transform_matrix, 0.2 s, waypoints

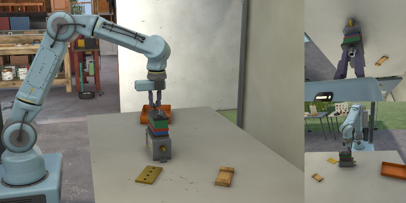R 548 -69 975, 1 2 -100, 100 0 1, 16. Camera 285 -1226 1292, 20 95 -25, 98 -21 -2
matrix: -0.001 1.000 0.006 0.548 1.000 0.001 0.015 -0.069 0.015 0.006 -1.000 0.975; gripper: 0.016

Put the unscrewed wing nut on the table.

matrix: -0.001 1.000 0.002 0.551 1.000 0.001 0.008 -0.057 0.008 0.002 -1.000 0.991; gripper: 0.008
